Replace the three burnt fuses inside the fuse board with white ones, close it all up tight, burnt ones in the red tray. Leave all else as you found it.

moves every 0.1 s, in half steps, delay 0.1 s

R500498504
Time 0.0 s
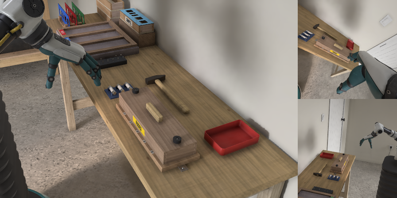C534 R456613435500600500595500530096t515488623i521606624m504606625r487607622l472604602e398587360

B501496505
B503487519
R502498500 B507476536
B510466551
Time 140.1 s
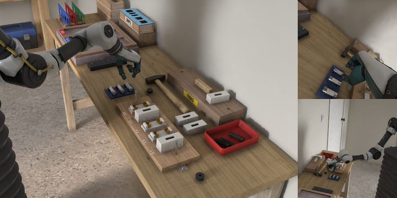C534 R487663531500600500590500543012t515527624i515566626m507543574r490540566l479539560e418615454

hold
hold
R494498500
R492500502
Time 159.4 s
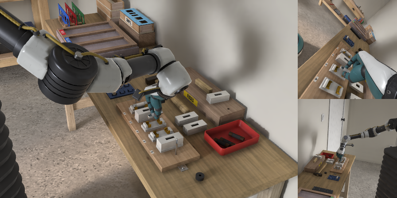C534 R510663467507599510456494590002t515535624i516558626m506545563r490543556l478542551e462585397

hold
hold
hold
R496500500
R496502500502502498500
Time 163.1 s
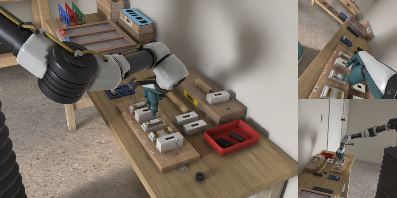C534 R505657473500600504475496597012t515527625i515566626m507544574r490540566l479539559e462583393

R464482548500536500500
R463482550500538500500
R463484550500538500500
R462486548498536500500
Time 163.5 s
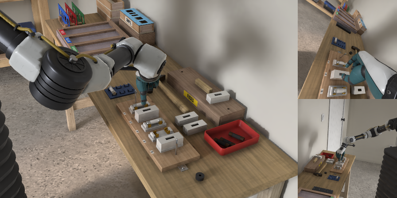C534 R499654482501600504499496600012t515527625i515566626m507544574r490540566l478539560e458588391

R465490550498538500500
R467494550500538500500
R467496550500538500500
R466496548498538500500
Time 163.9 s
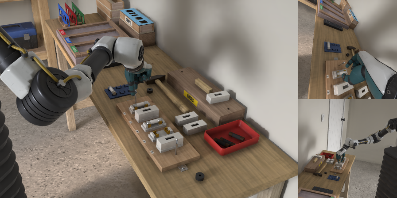C534 R491653494501600503529497596012t515527625i515566626m507544574r490540566l478539560e446604399

R465498550498538500500
R465500550498536500500
R464504548498536500500
R464510548498538500500
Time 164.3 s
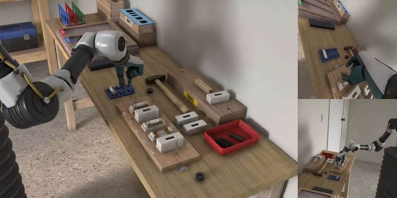C534 R484653504501600501554498584012t515527625i515566626m507544574r490540566l478539560e430617415

R464516548498538500500
R465522550500538500500
R466524548500536498500
R466526546498536500500
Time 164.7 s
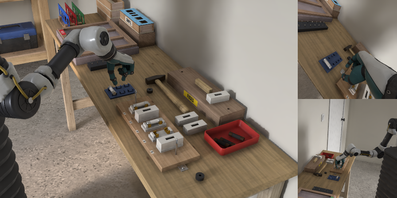C534 R477657513500600501573499568012t515527625i515566626m507544574r490540566l478539560e414622432

R466524544498534500500
R470522542500532500500
R476516531500524500500
R483508521500516500500
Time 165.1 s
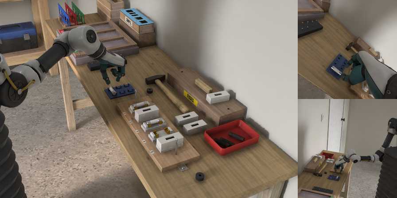C534 R471663522500600500588500548012t515527625i515566626m507544574r490540566l478539560e405621445

R490502509500508498500
hold
R498498498500500500500
hold
